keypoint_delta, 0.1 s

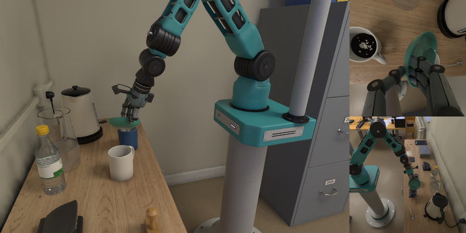R -162 320 772, -40 91 12, -37 -28 89, 0, tips 0 -10 120, 19 7 123, 0 3 122, -19 5 122. Camera 489, 0 37 93, 100 -1 0

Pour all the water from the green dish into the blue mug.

R494495506501501490503503492t500523487i500482491m500488493r500483490
